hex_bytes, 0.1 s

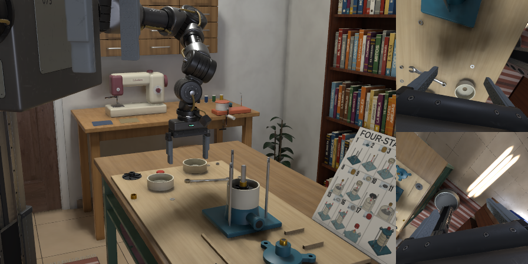R -94 42 477, 0 100 0, -22 0 -98, 110. L -29 429 1300, 0 100 0, -90 0 -43, 108. Base. Camera 579, 0 26 97, 100 0 0

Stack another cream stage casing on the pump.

8008008008008008000006F085D8658028007F604E800800800
